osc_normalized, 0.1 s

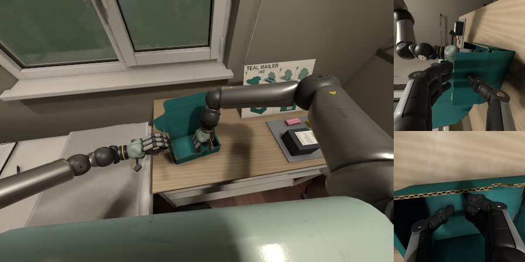R 477 -64 22, -3 12 -99, -25 96 12, 20, tips 0 -19 143, 23 19 146, 0 18 147, -23 18 147. L 436 113 132, 24 -96 -16, -4 15 -99, 31, tips 0 25 145, 23 -24 147, 0 -24 147, -23 -23 147. Base. Head -5 55. Camera 122 -4 671, 57 -5 -82, -9 -100 0

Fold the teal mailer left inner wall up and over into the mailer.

[0.000, 0.000, 0.000, 0.000, 0.000, 0.000, 0.50, 0.000, 0.000, 0.000, 0.000, 0.000, 0.000, 0.000, 0.000, 0.000, 0.000, 0.000, 0.000, 0.009, -0.036, -0.001, -0.026, -0.009, 0.005, 0.52, 0.000, -0.006, 0.008, 0.000, 0.000, 0.000, 0.000, 0.000, 0.000, 0.000, 0.000, 0.000, 0.000, 0.000, 0.000, 0.000, 0.000]
